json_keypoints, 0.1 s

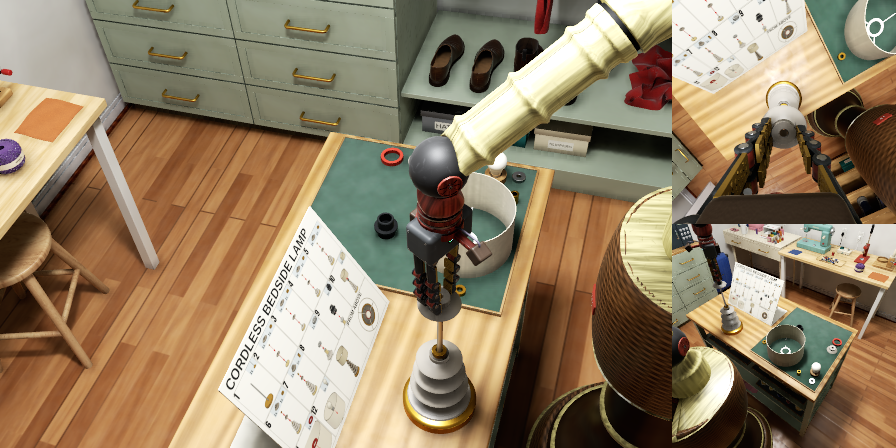R 479 243 358, 0 0 -100, -59 -81 0, 34. Base. Camera 385 994 1383, 21 -63 -75, -97 -21 -9
{"arm": {"points": [479.1, 243.1, 477.7, 494.5, 264.7, 357.6, 462.7, 221.2, 357.8]}, "base": [0.0, 0.0, 0.000]}

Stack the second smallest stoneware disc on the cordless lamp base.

{"arm": {"points": [480.5, 241.3, 459.0, 492.9, 259.2, 339.0, 467.0, 223.9, 339.1]}}
